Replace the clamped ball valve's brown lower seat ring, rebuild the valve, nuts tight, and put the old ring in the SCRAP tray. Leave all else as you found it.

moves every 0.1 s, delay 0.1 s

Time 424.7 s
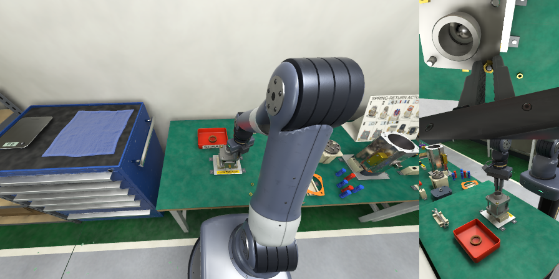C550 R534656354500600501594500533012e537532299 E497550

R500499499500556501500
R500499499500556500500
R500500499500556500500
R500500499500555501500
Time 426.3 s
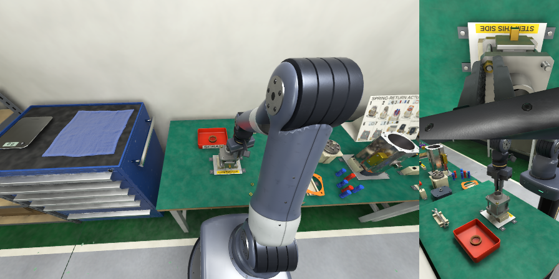C551 R531658352500600500405500470012e534534298 E497550

hold
hold
R500499500500500500510
R500499500500500500507
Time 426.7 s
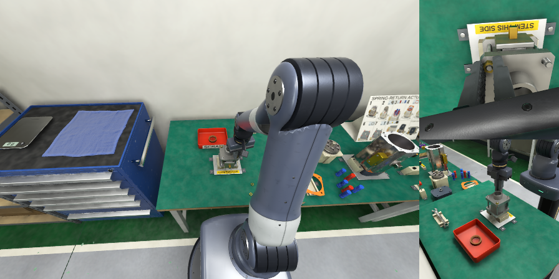C551 R531658352500600500404500473012e534534298 E497550

hold
hold
R500500499500496500500
R500500499500476500500
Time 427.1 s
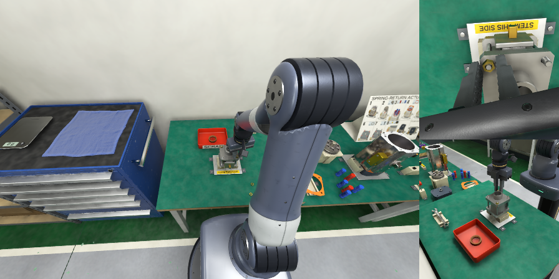C550 R534656354500600500404500472019e537532299 E497550

R501500499500456500500
R501500500500446500500
R500500500500445500500
R500500500500444500500
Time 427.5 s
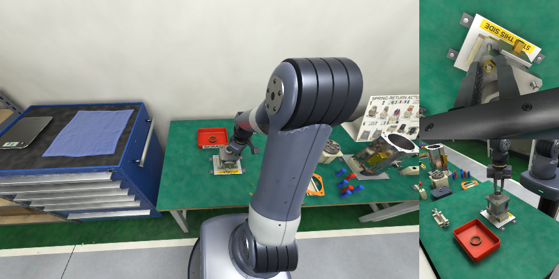C550 R534656354500600500441500419019e537532299 E497550

R501499499500445500500
R501499499500445500500
R500500499500445500500
R500500500500445500500
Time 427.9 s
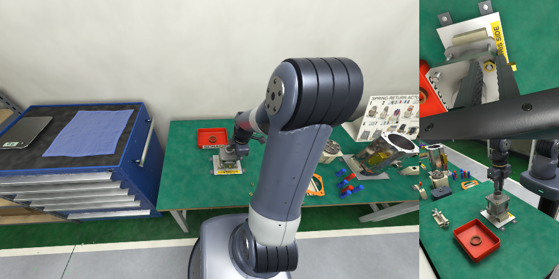C550 R534656354500600500520500402019e537532299 E497550

R500500500500444500500
R501499499500444500500
R501499499500445500500
R501500499500445500500
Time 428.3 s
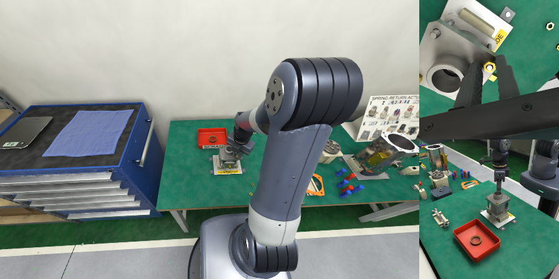C550 R534656354500600500586500449019e537532299 E497550

R500500500500445500500
R500500500500445500500
R500499500500445500500
R501499499500445500500
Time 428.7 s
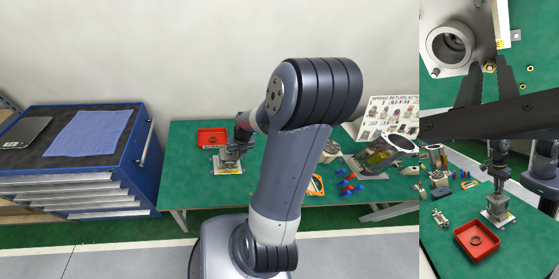C550 R534656354499600500596501529019e538532299 E497550

R501500499501444500500
R501500499501445499500
R500499500500444499500
R500499500500444500500
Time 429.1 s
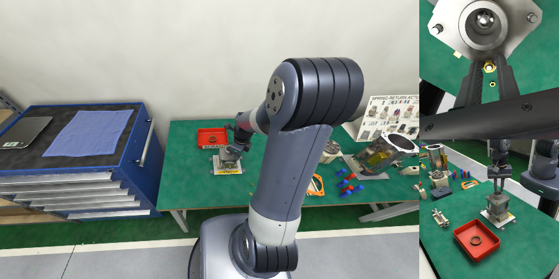C550 R534656354500600500542500591019e538532299 E497550

R500500500500445500500
R501500499500445500500
R500500499500445500500
R500500499500452500500
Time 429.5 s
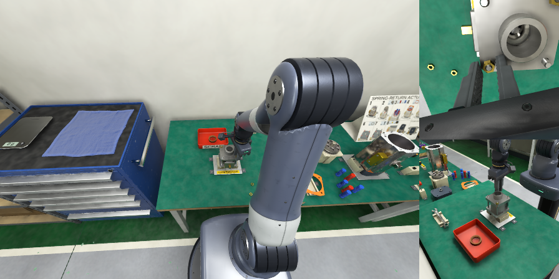C550 R534656354499600500462500592019e538532299 E497550

R501500500501461500500
R501499500501477500500
R501499499500491500500
hold
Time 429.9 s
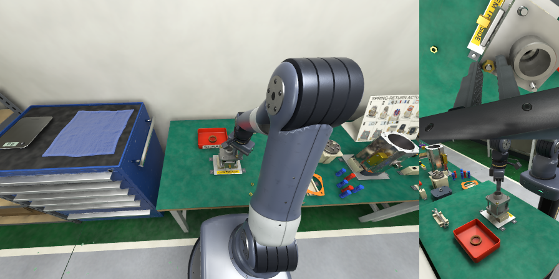C550 R534656354499600500424499565019e538532299 E497550

R500500500500501500490
hold
hold
hold
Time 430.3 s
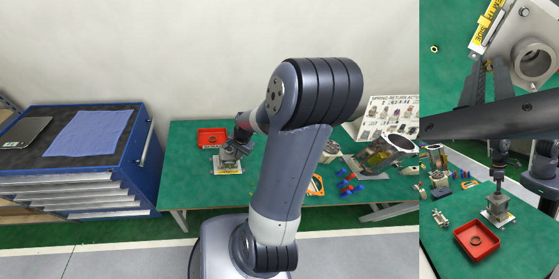C550 R531658352499600500424500565013e534534298 E497550

R500499500500504500500
R500500500500523500497
R500500500500543500497
R500500500500553500497
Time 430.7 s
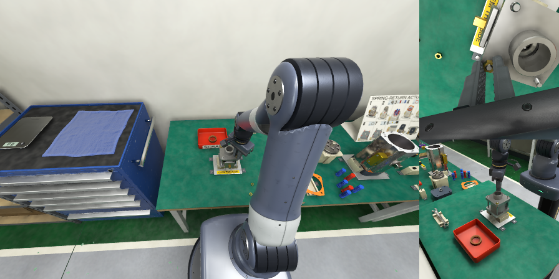C550 R531658352500600500441500581013e534534298 E497550

R500500500500555500506
R500500500500556500500
R500500500500556501500
R500500500501556501500
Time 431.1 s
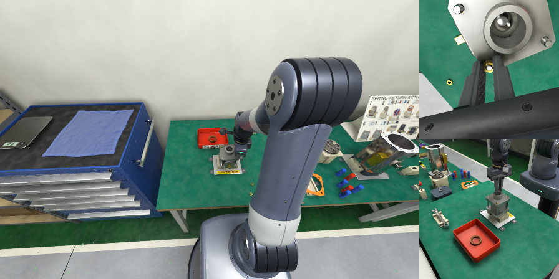C550 R531658352500600500520500598012e533534298 E497550

R500500500500555500500
R500500500500555500500
R500500500500556500500
R500500500500555501500
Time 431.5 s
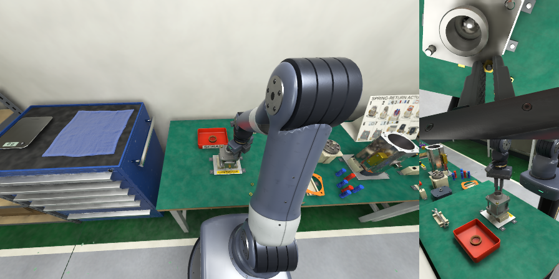C550 R531658352500600500586500551012e533534298 E497550

R500500500501555501500
R500500500501556500500
R500500500500555501500
R500500500500555501500
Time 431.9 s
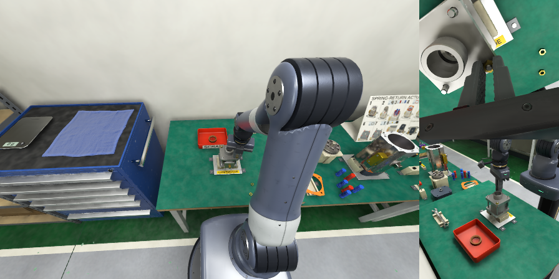C550 R531658352500600500596500470012e533534298 E497550

R500500500500556501500
R500500500500555500500
R500500500500555500500
R500500500500556501500
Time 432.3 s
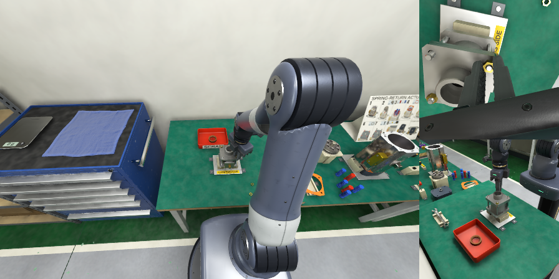C550 R531658352500600500542500409012e533534298 E497550

R500500500501556501500
R500500500501556500500
R500500500500555500500
R500500500500555501500
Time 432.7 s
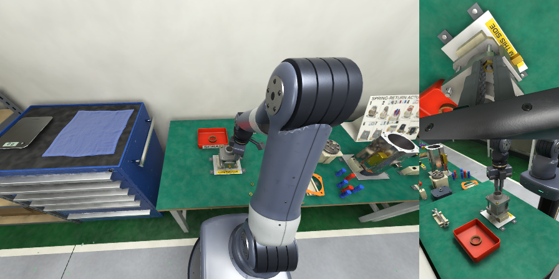C550 R531658352500600500461500408012e534534298 E497550

R500500500500555501500
R500500500500549500500
R500500500500539500510
R500500500500523500507
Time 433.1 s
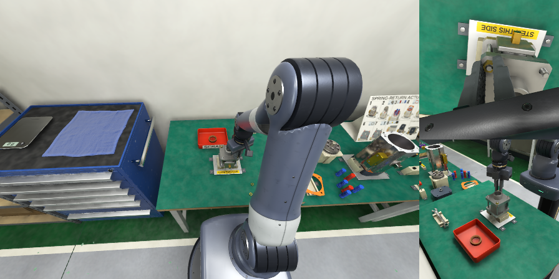C550 R531658352500600500408500460012e534534298 E497550

hold
R500499499500501500500
hold
hold
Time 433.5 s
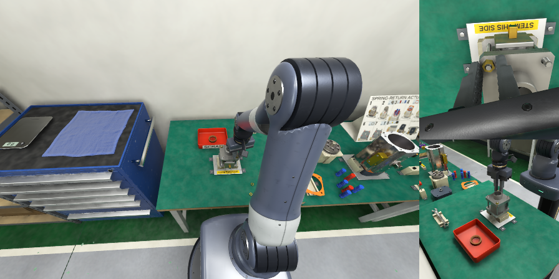C550 R534656354500600500404500472019e537532299 E497550

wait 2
R501500499500477500500
R501500499500454500500
R500500500500445500500
R500500500500445500500
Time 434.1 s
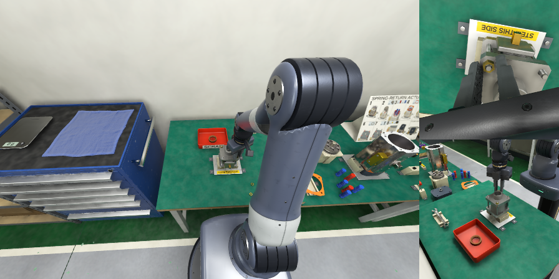C550 R534656354500600500419500442019e538532299 E497550

R501499500501445500500
R501499499501444500500
R500500499500444500500
R500500500500445499500
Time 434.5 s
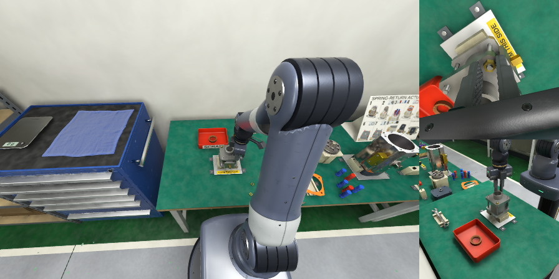C550 R534656354499600500489500401019e538532299 E497550

R501500500500445499500
R501499499500445500500
R500499499500445500500
R500500499500445500500
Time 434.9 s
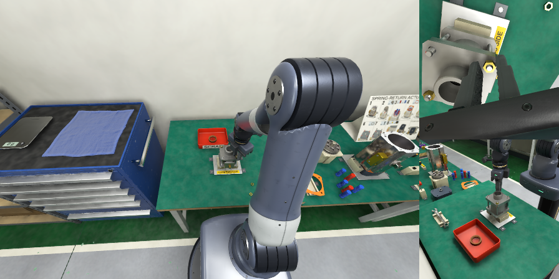C550 R534656354500600500566500425019e538532299 E497550

R500500500500445500500
R501500500500444500500
R501499499500445499500
R501499499500445499500
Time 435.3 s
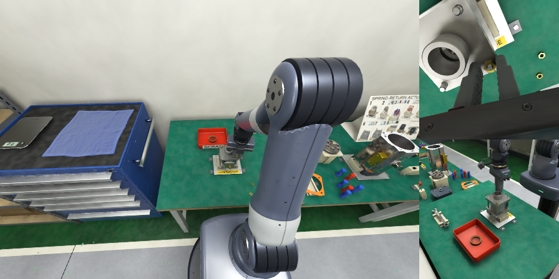C550 R534656354499600500600501498019e538532299 E497550

R500500500500445500500
R500500500500444500500
R500500499500444500500
R500499499500445500500
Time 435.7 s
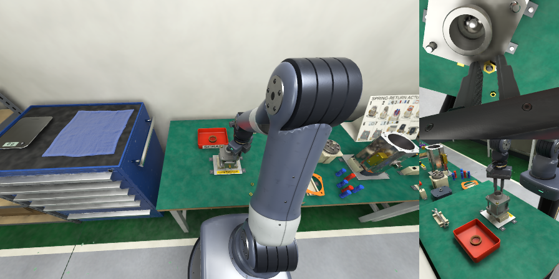C550 R534656354499600500568500573019e538532299 E497550

R501500500500444500500
R501500500501444499500
R501500499501445499500
R500499499500446500500
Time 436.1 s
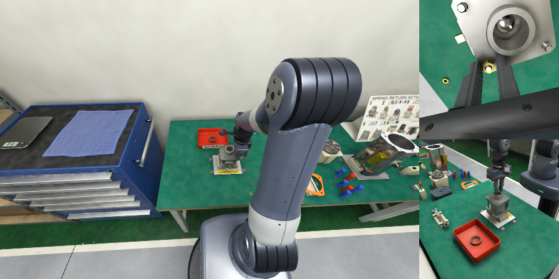C550 R534657354500600500492500600019e537532299 E497550

R500499500500452500500
R500500500500460500500
R501500499500476500500
hold
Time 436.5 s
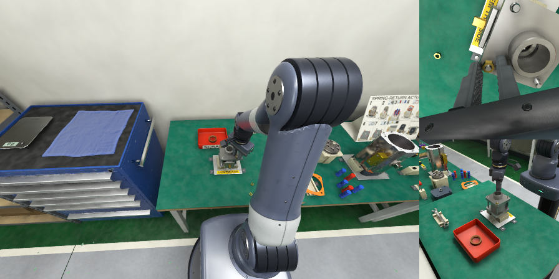C550 R534656354500600500428500570019e537532299 E497550

hold
R500499500500500500490
hold
hold
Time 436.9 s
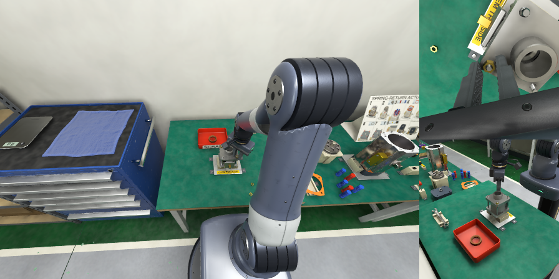C550 R534656354500600500423500564019e538532299 E497550

hold
R500500500500504500500
R500500500500524500497
R500500500500544500497
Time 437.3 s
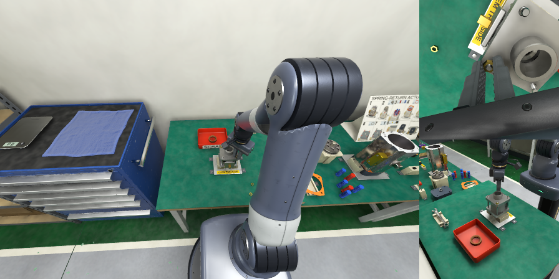C550 R531658352500600500425500566013e534534298 E497550

R500500500500553500497
R500500500500556501506
R500500500501556501500
R500500500500556500500
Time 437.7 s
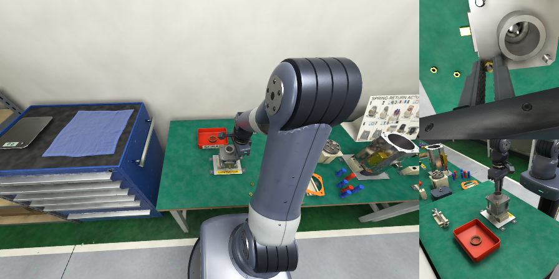C550 R531658352500600500489500599013e534534298 E497550

R500500500500555500500
R500500500500555500500
R500500500500555501500
R500500500500555501500
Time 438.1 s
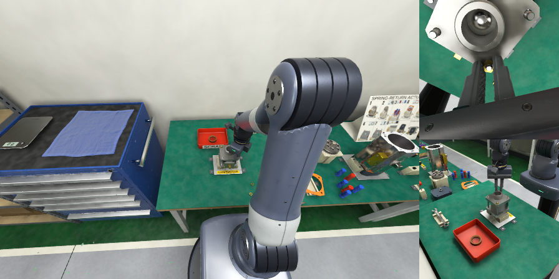C550 R531658352500600500566500575012e533534298 E497550

R500500500500555500500
R500500500500556500500
R500500500501556500500
R500500500501555500500
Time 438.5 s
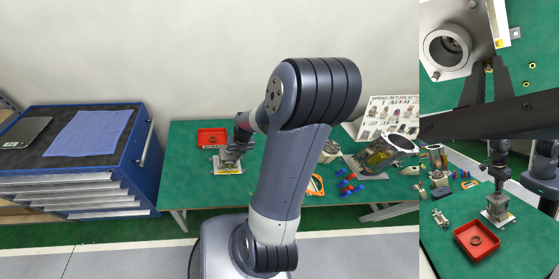C550 R531658352500600500600500501012e534534298 E497550

R500500500500555501500
R500500500500556501500
R500500500500556501500
R500500500501555500500
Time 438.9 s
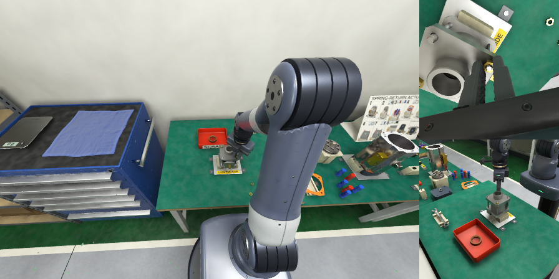C550 R531658352500600500568500427012e534534298 E497550

R500500500501556500500
R500500500500556501500
R500500500500555501500
R500500500500555500500
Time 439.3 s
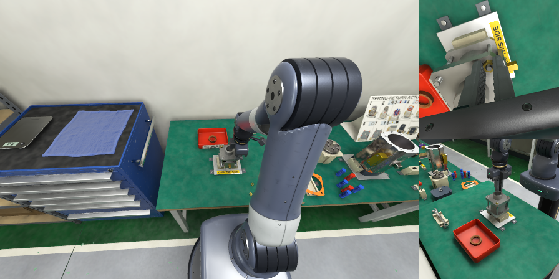C550 R531658352500600500491500400012e534534298 E497550

R500500500500555500500
R500500500500554500500
R500500500501549500500
R500500500501540500510
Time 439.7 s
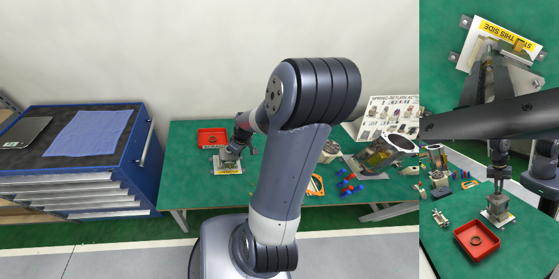C550 R531658352500600500421500438012e533534298 E497550

R500500500500523501507
R500500500500508501500
hold
hold
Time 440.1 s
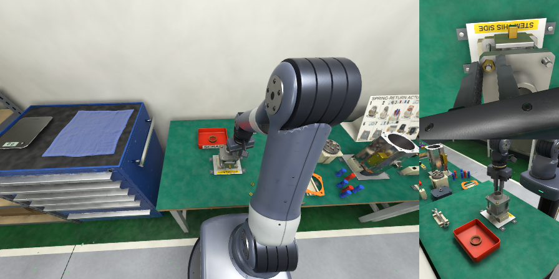C550 R534657354499600500404499472019e538533300 E497550

hold
hold
R500499499500477500500
R500499499500454499500
R501500499500445499500
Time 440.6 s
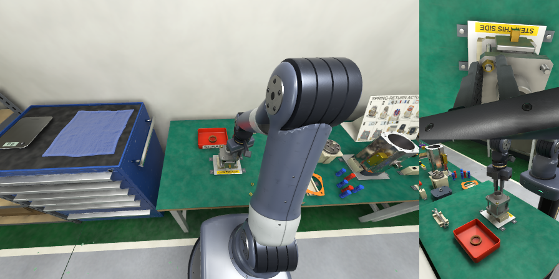C550 R534657354499600500413499450019e538532299 E497550

R501500500500444500500
R501500500500444500500
R500500499500445500500
R500500499500445500500
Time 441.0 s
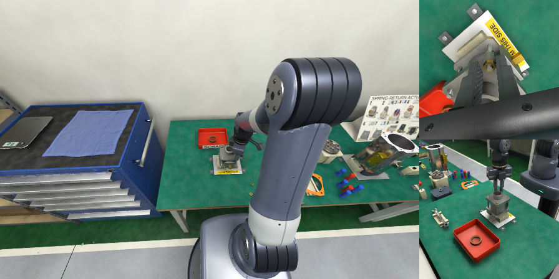C550 R534657354500600500478500402019e537532299 E497550

R500499500500445500500
R501499500500444500500
R501500499500444500500
R500500499500445500500
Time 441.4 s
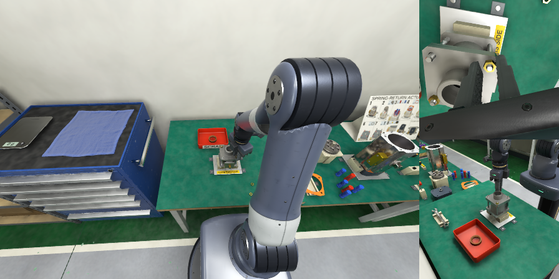C550 R534657354500600500558500418019e537532299 E497550

R500499499500445500500
R500499500500444500500
R501500500500444500500
R501500500500444499500
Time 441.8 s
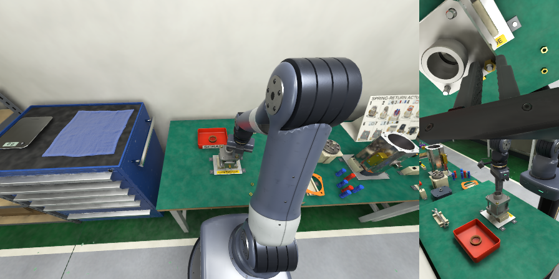C551 R531658353499600500599501487019e534534298 E497550

R501500499501445499500
R500499499501445500500
R500499499500445500500
R500500500500445500500
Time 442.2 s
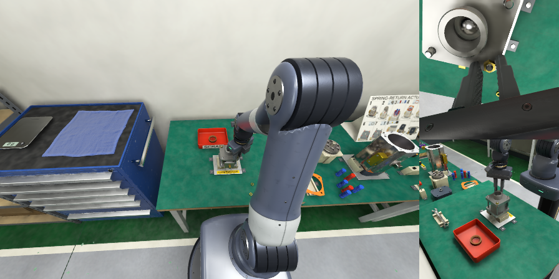C551 R531658352500600500576500565019e534534298 E497550

R500500500500444500500
R501500500500444499500
R501499499500444499500
R500499499500445500500
